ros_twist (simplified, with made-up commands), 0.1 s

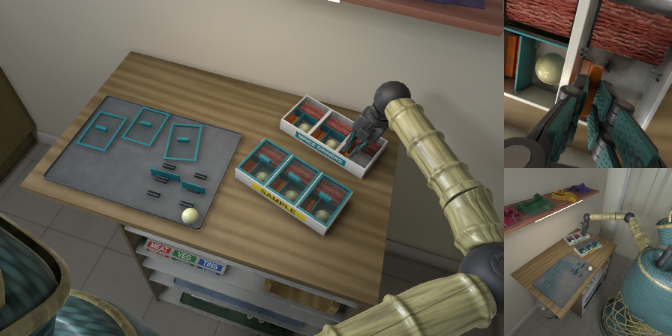R 809 -490 66, 8 16 -98, -48 -86 -18, 12. Base. Camera 43 -258 954, 58 5 -82, 16 -99 5

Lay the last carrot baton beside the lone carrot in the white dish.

twist: {linear: {x: -0.003, y: 0.004, z: -0.083}, angular: {x: 0.00, y: 0.00, z: 0.00}}
gripper: {position: 0.009}
cmd_vel: {linear: {x: 0.000, y: 0.000}, angular: {z: 0.00}}
